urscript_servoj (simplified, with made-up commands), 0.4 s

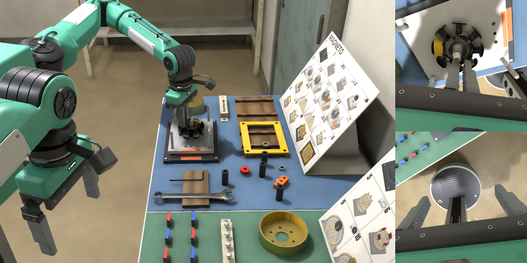R joints 109 40 -80 125 -65 99 -92, 404 -130 284, 0 0 -100, 0 -100 0, 110. L joints 70 100 -81 130 86 -79 21, 350 484 64, 0 0 -100, -16 -99 0, 7. Torso joints 577. Base. Camera 730 -471 731, -27 78 -57, 95 31 -2
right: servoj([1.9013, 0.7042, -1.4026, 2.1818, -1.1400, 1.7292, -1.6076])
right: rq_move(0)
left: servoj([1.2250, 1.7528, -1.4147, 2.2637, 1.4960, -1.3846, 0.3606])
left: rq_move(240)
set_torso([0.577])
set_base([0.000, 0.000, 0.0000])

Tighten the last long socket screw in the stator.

right: servoj([1.9002, 0.7037, -1.4035, 2.1813, -1.1414, 1.7288, -1.6080])
left: servoj([1.2696, 1.7479, -1.4588, 2.2637, 1.4915, -1.3924, 0.4770])
left: rq_move(215)
